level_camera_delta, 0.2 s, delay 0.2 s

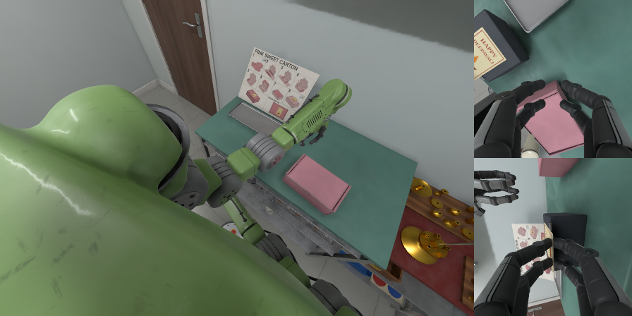R 99 683 396, 67 21 71, -15 98 -15, 0, tips 19 -7 146, 18 5 146, -18 5 146, -18 -7 146. L 320 601 437, 0 100 0, 96 0 27, 24, tips 19 20 147, 18 -20 147, -18 -20 147, -18 20 146. Base. Camera 1559, 0 87 49, 100 0 0

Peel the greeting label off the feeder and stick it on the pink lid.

R491493491500500500501t500508496i500489494m500487494r500514494 L500500500500500500501i500499500m500500501r500500501 B500500500
